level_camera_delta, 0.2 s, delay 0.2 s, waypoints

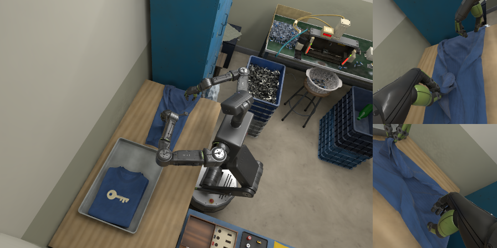R 178 1589 1242, 0 100 0, -99 0 13, 26, tips 15 26 124, 21 67 126, 4 68 126, -13 68 121, -28 70 109. L 13 1553 1010, -1 100 0, 34 0 -94, 0, tips 17 -39 125, 24 -53 126, 8 -50 127, -13 -47 122, -28 -49 109. Base. Camera 2490, 8 84 53, 100 -9 0

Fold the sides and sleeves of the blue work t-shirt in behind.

R501500499500500500499t500500500i500500500m500500500r500500500l500500500 L460470500500495500500t502463481i495520491m497512493r500499500l500499500 B500500500
